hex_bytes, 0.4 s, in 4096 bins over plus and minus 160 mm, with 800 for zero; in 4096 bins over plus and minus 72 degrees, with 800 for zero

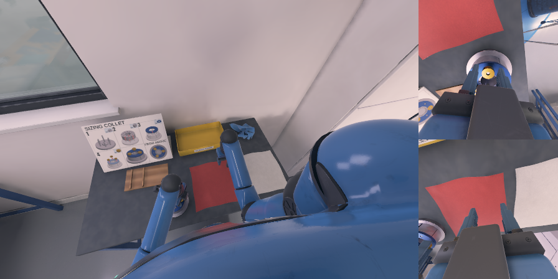R 86 759 396, -1 100 0, 97 1 24, 54. L -143 791 200, 0 100 0, -29 0 -96, 42. Base. Camera 876, 0 81 58, 100 0 0

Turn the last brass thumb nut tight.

8008008008008008006D77F97FF7F980D7F82CC8CB800800800
